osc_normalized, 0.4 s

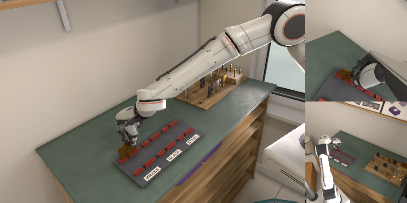R 514 561 84, 7 0 -100, 98 18 7, 0, tips 21 57 176, 34 75 178, 9 76 177, -15 61 79, -31 60 72. Base. Camera -154 782 671, 76 -39 -51, -51 -85 -11

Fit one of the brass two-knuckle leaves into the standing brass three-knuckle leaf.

[-0.012, 0.044, -0.001, 0.000, 0.000, 0.000, 1.00, 0.000, 0.000, 0.000, 0.000, 0.000, 0.000, 0.000, 0.000, 0.000, 0.000, 0.000, 0.000, 0.000, 0.000, 0.000, 0.000, 0.000, 0.000]
